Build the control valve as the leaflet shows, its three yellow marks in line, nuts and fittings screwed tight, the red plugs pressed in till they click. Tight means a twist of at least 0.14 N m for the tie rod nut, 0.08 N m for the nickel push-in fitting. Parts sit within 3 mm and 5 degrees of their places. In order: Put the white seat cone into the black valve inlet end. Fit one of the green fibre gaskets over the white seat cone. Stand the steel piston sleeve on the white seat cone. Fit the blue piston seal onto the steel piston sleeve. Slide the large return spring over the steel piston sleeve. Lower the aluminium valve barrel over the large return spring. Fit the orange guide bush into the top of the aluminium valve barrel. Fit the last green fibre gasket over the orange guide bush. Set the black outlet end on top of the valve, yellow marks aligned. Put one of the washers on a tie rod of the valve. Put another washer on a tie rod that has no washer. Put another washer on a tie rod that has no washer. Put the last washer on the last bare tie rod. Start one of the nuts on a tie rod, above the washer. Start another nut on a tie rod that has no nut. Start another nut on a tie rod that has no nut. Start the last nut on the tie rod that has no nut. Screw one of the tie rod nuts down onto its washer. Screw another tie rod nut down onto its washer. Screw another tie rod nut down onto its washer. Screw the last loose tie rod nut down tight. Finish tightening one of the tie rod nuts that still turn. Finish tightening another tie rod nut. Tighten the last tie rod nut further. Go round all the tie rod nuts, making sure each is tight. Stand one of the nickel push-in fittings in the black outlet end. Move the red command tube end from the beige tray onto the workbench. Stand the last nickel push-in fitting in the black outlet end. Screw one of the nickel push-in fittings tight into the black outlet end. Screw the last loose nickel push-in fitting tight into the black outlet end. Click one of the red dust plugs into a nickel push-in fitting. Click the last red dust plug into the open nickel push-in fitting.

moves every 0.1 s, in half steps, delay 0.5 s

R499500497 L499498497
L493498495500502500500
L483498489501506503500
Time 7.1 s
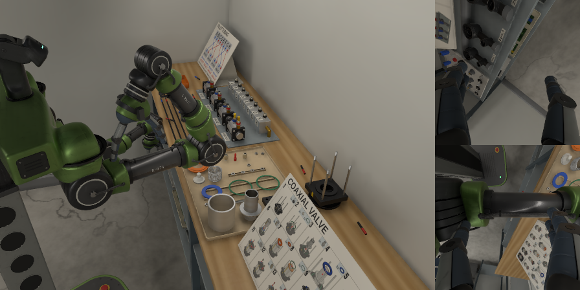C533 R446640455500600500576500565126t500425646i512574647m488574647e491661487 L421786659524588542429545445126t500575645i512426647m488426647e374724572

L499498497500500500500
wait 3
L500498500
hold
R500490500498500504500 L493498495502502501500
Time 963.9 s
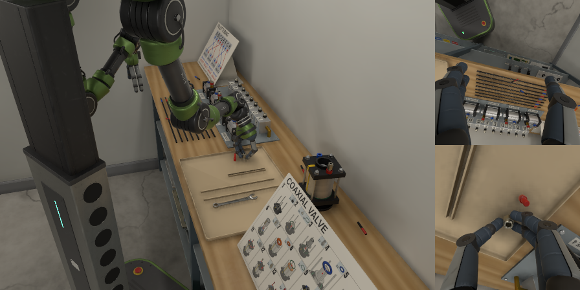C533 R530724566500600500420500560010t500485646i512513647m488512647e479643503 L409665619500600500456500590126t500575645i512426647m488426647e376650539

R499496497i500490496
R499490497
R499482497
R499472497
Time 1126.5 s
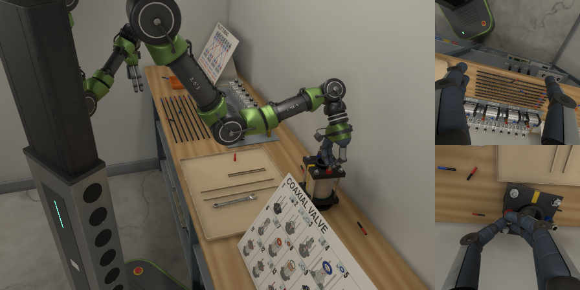C533 R595679491500600502467499594002t500490645i512506646m488512649e506638482 L409665619500600500456500590126t500575645i512426647m488426647e376650539

Ri500494498
Ri500496499
Rt500496500i500501499m500501498
R498498499t500488500i500511499m500510498
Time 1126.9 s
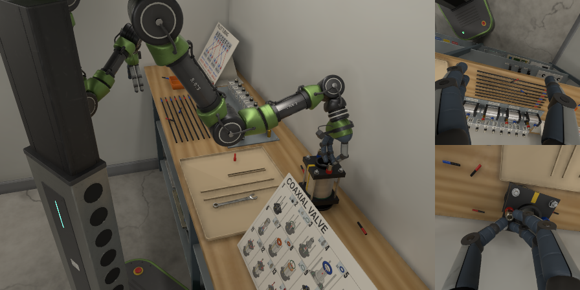C533 R595676491500600500451500587005t500492645i512517650m488510649e505639482 L410665619500600500456500590126t500575645i512426647m488426647e376650539

Rt500481500i500515499m500517498
Rt500477500i500521500m500523499
Rt500474500i500524501m500527500
Rt500475501i500530501m500523501
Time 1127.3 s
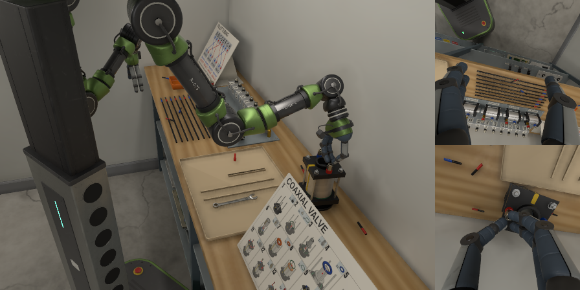C533 R595675491500600500448500586002t500491645i512509647m488511649e505639482 L409665619500600500456500590126t500575645i512426647m488426647e376650539

Rt500474500i500524501m500528500
Rt500472499i500530499m500530499
Rt500476500i500527499m500524500
Rt500484500
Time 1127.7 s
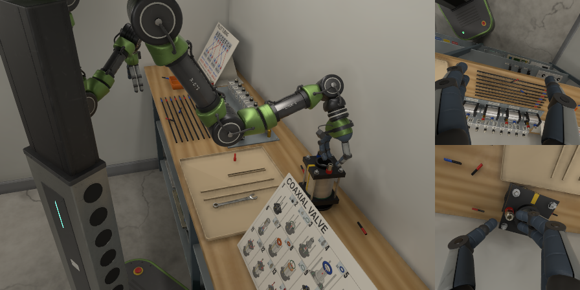C533 R595675491500600500448500586040t500470646i512526646m488528647e505639482 L409665619500600500456500590126t500575645i512426647m488426647e376650539

R496494499500494500500t500509500i500491499m500490499
R496490499500482500500t500510499i500489499m500490499
R496482499500462500500i500490499m500491499
R497472497500438500500t500508498i500491499m500491499
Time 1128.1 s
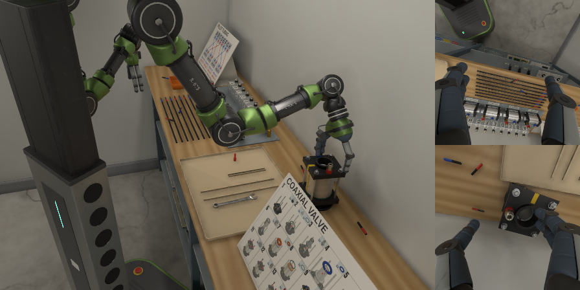C533 R595675491500600500448500586106t500437646i512559648m488562647e505639482 L409665619500600500456500590126t500575645i512426647m488426647e376650539

R497472497500420500500t500511500i500488500m500489500
R498480495500410500500t500512500i500488500m500488500
R498496495501406498500t500512500i500488500m500488500
R498514495501404498500t500512500i500488500m500488500
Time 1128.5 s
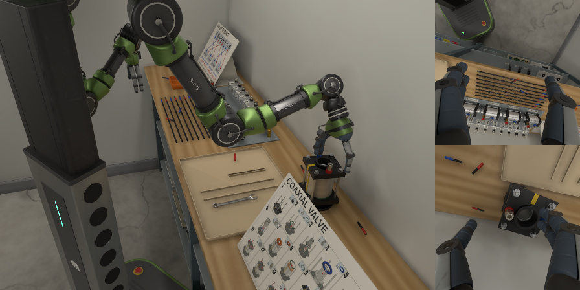C533 R595675491500600500446500584106t500437647i512561647m488560647e505639482 L409665619500600500456500590126t500575645i512426647m488426647e376650539

R499526496501412498500t500512500i500488500m500488500
R499528496501428498500t500512500i500488500m500488500
R499522497501450498500t500512500i500488500m500488500
Rt500512500i500488500m500488500
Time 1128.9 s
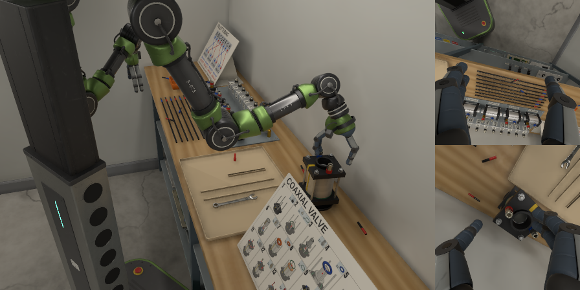C533 R595671491499600500416499554082t500449646i512548647m488548647e501641480 L409665619500600500456500590126t500575645i512426647m488426647e376650539

Rt500512500i500488500m500488500
Rt500509500i500492500m500493500
Rt500508498i500494499m500494499
Rt500503500i500497500m500497500
